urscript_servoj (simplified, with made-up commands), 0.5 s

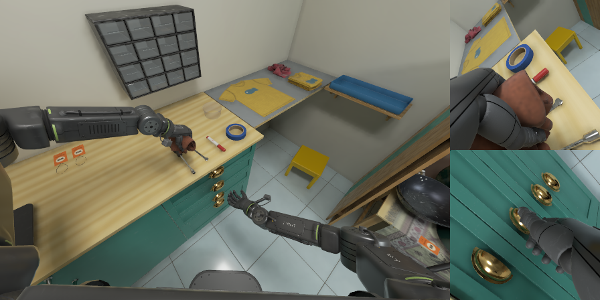R joints 29 29 -85 77 -66 -20 -65, 495 -22 808, 75 64 20, 15 13 -98, 0, tips 54 80 67, 20 68 88, 4 71 93, -11 65 89, -27 58 77. L joints 102 48 -122 98 90 -29 7, 562 170 1027, 0 0 -100, -73 68 0, 14, tips 14 -18 105, 18 -45 106, 3 -44 105, -11 -40 102, -24 -41 92. Torso joints 830. Base. Head 2 49. Camera 132 3 1498, 66 2 -75, 3 -100 0
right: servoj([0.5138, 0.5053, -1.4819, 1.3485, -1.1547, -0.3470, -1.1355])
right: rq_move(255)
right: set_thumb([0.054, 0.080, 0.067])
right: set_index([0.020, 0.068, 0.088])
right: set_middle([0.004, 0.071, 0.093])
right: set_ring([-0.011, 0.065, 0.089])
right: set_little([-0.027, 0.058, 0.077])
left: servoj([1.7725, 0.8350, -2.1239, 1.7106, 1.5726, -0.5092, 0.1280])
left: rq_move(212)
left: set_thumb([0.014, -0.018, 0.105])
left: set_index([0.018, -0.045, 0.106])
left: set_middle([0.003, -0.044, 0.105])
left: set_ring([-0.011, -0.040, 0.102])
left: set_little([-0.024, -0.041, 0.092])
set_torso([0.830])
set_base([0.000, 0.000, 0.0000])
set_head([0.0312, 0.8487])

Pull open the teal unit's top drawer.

right: servoj([0.5592, 0.3304, -1.4229, 1.0790, -1.3813, -0.2398, -0.9101])
right: set_index([0.019, 0.067, 0.088])
right: set_middle([0.004, 0.071, 0.094])
left: servoj([1.7722, 0.8351, -2.1234, 1.7100, 1.5743, -0.5093, 0.1255])
left: rq_move(255)
left: set_thumb([0.013, -0.025, 0.104])
left: set_index([0.018, -0.042, 0.105])
left: set_middle([0.003, -0.043, 0.105])
left: set_ring([-0.011, -0.039, 0.102])
left: set_little([-0.023, -0.040, 0.091])
set_base([0.000, 0.000, -0.0003])
